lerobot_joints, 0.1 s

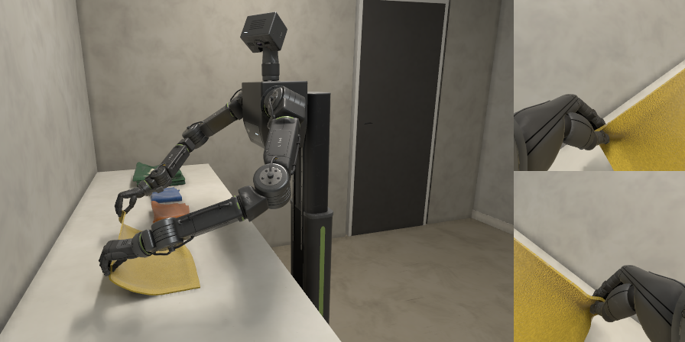R joints 55 32 -92 81 -18 -34 108, 628 -78 904, 41 27 -87, 88 12 45, 0, tips 12 34 104, 19 44 106, 3 41 106, -11 38 102, -23 40 92. L joints 26 46 -37 67 112 -16 -48, 626 332 903, 39 -32 -86, -88 13 -45, 0, tips 11 -32 105, 18 -43 106, 4 -42 106, -10 -38 102, -23 -40 92. Torso joints 843. Base. Camera 488 1269 1372, -27 -93 -24, -96 28 -2
{"right_j1.pos": 55.4, "right_j2.pos": 32.4, "right_j3.pos": -92.2, "right_j4.pos": 81.4, "right_j5.pos": -18.2, "right_j6.pos": -33.8, "right_j7.pos": 107.9, "right_grip.pos": 0, "right_thumb_x.pos": 11.6, "right_thumb_y.pos": 33.7, "right_thumb_z.pos": 104.2, "right_index_x.pos": 18.5, "right_index_y.pos": 43.5, "right_index_z.pos": 105.9, "right_middle_x.pos": 2.9, "right_middle_y.pos": 41.1, "right_middle_z.pos": 106.4, "right_ring_x.pos": -10.7, "right_ring_y.pos": 37.9, "right_ring_z.pos": 102.1, "right_little_x.pos": -22.9, "right_little_y.pos": 39.8, "right_little_z.pos": 91.5, "left_j1.pos": 26.3, "left_j2.pos": 46.1, "left_j3.pos": -37.3, "left_j4.pos": 67.2, "left_j5.pos": 112.0, "left_j6.pos": -16.4, "left_j7.pos": -48.4, "left_grip.pos": 0, "left_thumb_x.pos": 11.5, "left_thumb_y.pos": -32.2, "left_thumb_z.pos": 105.1, "left_index_x.pos": 18.2, "left_index_y.pos": -43.3, "left_index_z.pos": 105.6, "left_middle_x.pos": 3.9, "left_middle_y.pos": -42.4, "left_middle_z.pos": 106.2, "left_ring_x.pos": -10.3, "left_ring_y.pos": -38.0, "left_ring_z.pos": 102.1, "left_little_x.pos": -23.4, "left_little_y.pos": -40.0, "left_little_z.pos": 92.2, "t1.pos": 842.8, "forward.pos": 0.0, "left.pos": 0.0, "turn_left.pos": 0.0}

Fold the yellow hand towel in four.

{"right_j1.pos": 55.4, "right_j2.pos": 32.4, "right_j3.pos": -92.1, "right_j4.pos": 81.5, "right_j5.pos": -18.3, "right_j6.pos": -33.7, "right_j7.pos": 108.0, "right_grip.pos": 0, "right_thumb_x.pos": 19.5, "right_thumb_y.pos": 73.1, "right_thumb_z.pos": 77.6, "right_index_x.pos": 14.9, "right_index_y.pos": 18.8, "right_index_z.pos": 92.0, "right_middle_x.pos": 4.9, "right_middle_y.pos": 27.3, "right_middle_z.pos": 97.5, "right_ring_x.pos": -10.6, "right_ring_y.pos": 38.8, "right_ring_z.pos": 102.5, "right_little_x.pos": -22.6, "right_little_y.pos": 40.0, "right_little_z.pos": 91.2, "left_j1.pos": 26.2, "left_j2.pos": 46.1, "left_j3.pos": -37.2, "left_j4.pos": 67.3, "left_j5.pos": 112.1, "left_j6.pos": -16.4, "left_j7.pos": -48.5, "left_grip.pos": 0, "left_thumb_x.pos": 18.7, "left_thumb_y.pos": -74.2, "left_thumb_z.pos": 77.6, "left_index_x.pos": 15.2, "left_index_y.pos": -20.4, "left_index_z.pos": 92.8, "left_middle_x.pos": 4.3, "left_middle_y.pos": -28.0, "left_middle_z.pos": 97.6, "left_ring_x.pos": -10.3, "left_ring_y.pos": -38.6, "left_ring_z.pos": 102.1, "left_little_x.pos": -23.5, "left_little_y.pos": -39.9, "left_little_z.pos": 92.2, "t1.pos": 842.9, "forward.pos": -0.4, "left.pos": -0.3, "turn_left.pos": 0.1}
